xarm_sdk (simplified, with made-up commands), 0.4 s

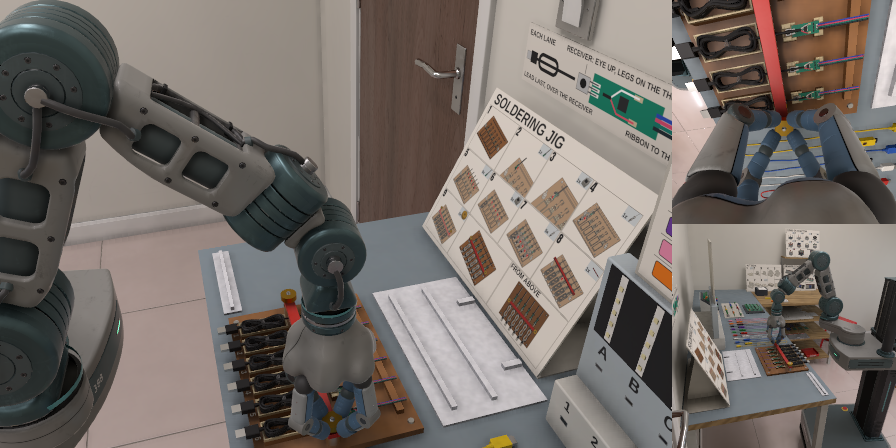R 477 -92 855, 0 0 -100, 73 -68 0, 19, tips 0 -18 156, 18 0 156, 0 19 157, -19 0 156. Base. Camera 454 -601 1459, 5 84 -53, 100 -7 -2
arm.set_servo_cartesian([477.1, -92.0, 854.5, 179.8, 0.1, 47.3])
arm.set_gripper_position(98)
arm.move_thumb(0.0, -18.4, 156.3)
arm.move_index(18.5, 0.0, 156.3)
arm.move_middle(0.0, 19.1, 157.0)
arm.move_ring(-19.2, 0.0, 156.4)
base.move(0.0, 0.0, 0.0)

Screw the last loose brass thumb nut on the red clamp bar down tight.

arm.set_servo_cartesian([477.0, -93.1, 854.3, 179.9, 0.1, -5.4])
arm.set_gripper_position(19)
arm.move_thumb(0.0, -4.3, 149.0)
arm.move_index(-2.6, 0.0, 143.8)
arm.move_middle(0.0, -4.6, 144.1)
arm.move_ring(2.5, 0.0, 144.1)
base.move(0.1, 0.0, 0.0)
